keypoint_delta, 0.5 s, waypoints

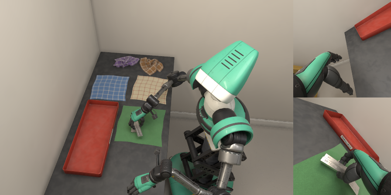R -61 1332 973, 0 100 -1, -96 -1 -28, 26, tips 15 28 124, 23 69 125, 6 69 125, -10 43 56, -22 42 51. L -25 1196 509, 0 100 0, 99 0 15, 96, tips 15 12 123, 21 -106 124, 4 -106 125, -13 -107 122, -28 -104 102. Base. Camera 2229, 0 74 68, 100 0 0

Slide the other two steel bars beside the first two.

R487499544486501486513501516t503533486i499482494m499484493r500500500l501499500 L500500500 B500500500
